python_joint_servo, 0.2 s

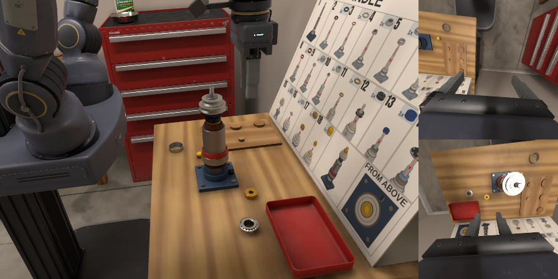R joints 2 20 0 87 -21 74 4, 476 -298 262, 0 0 -100, 1 100 0, 35. L joints -14 17 3 83 -20 86 20, 452 184 342, 0 0 -100, 0 100 0, 110. Torso joints 503. Base. Camera 337 -831 481, 9 85 -52, 99 -14 -5
right.servo_j([0.041, 0.341, -0.002, 1.511, -0.364, 1.288, 0.066])
right.gripper.move(0.035)
left.servo_j([-0.248, 0.299, 0.053, 1.450, -0.350, 1.505, 0.342])
left.gripper.move(0.110)
torso.move(0.503)
base.move(0.000, 0.000, 0.000)

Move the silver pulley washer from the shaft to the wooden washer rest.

right.servo_j([-0.030, 0.267, 0.021, 1.586, -0.368, 1.324, 0.154])
